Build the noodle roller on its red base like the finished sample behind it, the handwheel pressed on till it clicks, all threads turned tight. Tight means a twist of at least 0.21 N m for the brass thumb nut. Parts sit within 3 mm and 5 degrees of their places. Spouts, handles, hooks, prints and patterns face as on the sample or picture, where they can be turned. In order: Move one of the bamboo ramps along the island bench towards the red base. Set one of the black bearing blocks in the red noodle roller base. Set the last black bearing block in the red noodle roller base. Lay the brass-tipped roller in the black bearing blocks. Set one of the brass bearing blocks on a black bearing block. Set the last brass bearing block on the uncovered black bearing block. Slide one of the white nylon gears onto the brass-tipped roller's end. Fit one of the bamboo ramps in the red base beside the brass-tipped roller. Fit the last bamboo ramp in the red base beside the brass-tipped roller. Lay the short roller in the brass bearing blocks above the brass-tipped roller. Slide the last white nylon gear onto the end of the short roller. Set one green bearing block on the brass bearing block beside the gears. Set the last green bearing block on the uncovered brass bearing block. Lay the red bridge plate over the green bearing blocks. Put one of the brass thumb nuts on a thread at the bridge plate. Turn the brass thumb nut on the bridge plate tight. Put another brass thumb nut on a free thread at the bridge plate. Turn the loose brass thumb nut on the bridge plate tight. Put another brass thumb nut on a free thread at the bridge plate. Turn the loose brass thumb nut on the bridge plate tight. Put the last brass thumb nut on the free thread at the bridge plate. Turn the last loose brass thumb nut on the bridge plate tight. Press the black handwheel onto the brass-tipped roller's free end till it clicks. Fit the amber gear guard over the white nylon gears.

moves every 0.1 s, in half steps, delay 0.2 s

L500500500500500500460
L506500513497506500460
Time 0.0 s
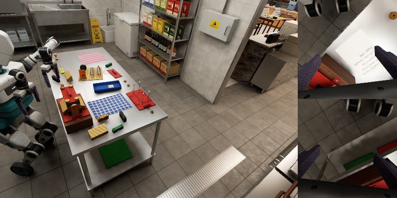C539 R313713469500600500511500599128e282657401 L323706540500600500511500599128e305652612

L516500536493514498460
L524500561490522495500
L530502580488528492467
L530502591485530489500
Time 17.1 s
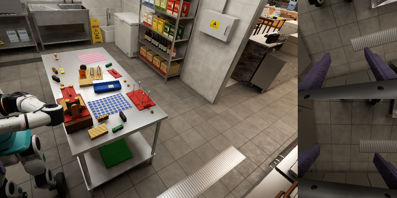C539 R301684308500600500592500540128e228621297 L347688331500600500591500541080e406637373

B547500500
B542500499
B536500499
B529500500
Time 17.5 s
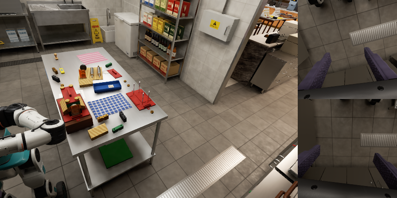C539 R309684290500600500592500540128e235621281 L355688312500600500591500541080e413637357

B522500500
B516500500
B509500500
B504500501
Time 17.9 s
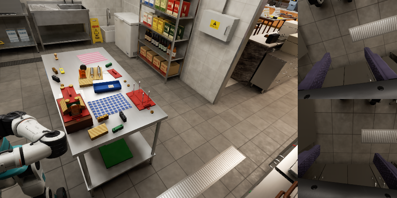C539 R315684277500600500592500540128e240621267 L361688299500600500591500540080e419637343

B503500505
B507500511
B513500517
B518500523
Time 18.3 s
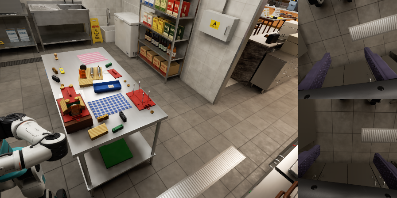C539 R316683275500600500591500541128e243621264 L362688298500600500591500541080e420637343

B522500529
L501500502 B526501535
R503500500 B531501541
B535502547
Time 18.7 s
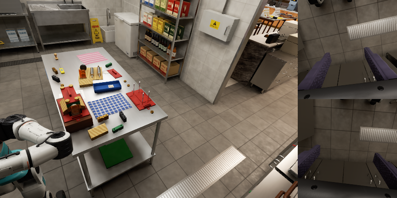C539 R327684269500600500588500548128e256621252 L371688295500600500588500548080e426637346

B538502552
B541502556
B545502561
B548503565
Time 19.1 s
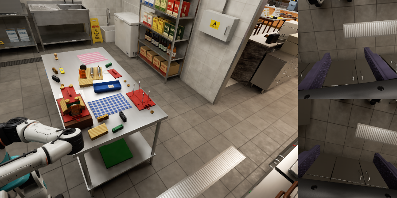C539 R350684261500600500580500560128e284621232 L389688293500600500579500561080e436637352

L503502500 B551503569
B553504572
B555504575
R501500502 B557504577
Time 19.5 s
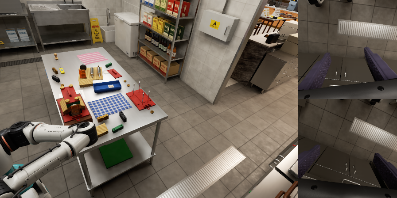C539 R382684255500600500566500575128e324621213 L414688295500600500565500576080e448638363

B558504579
B559505581
L500500503 B560505583
B561505583
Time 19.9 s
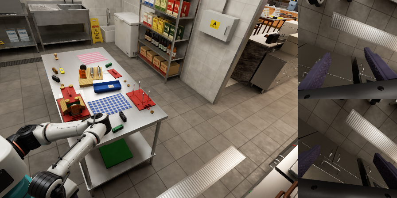C539 R420684257500600500546500589128e375621203 L441688304500600500545500589080e459638378

B561505583
B561504583
B560504582
B559504580
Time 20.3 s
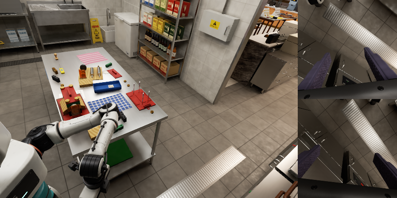C539 R459684270500600500521500598128e429621205 L468688320500600500521500598080e465638396

B558505579
B557504577
B555504574
B552503571
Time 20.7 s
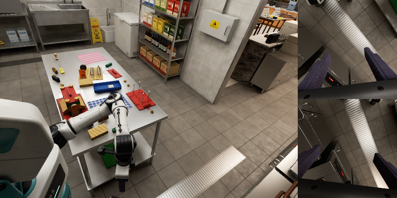C539 R488684287500600500500500600128e467621215 L486688338500600500499500600080e467638410

B549503567
B546503563
B543503559
B540502555
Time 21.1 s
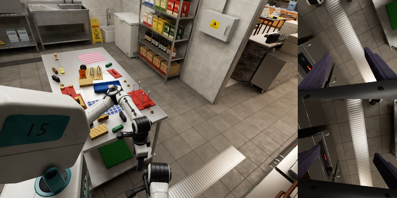C539 R514684311500600500478500597128e509621237 L500688361500600500477500597080e466638426

B537501550
L500498497 B533501544
B529501539
B524501533
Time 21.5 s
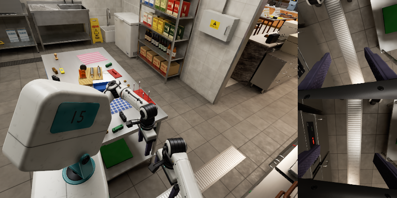C539 R530684336500600500460500591128e542621264 L508688382500600500459500591080e462638441

R499498498 B520501527
B515500521
B511500515
R500500497 L500500497 B506500509
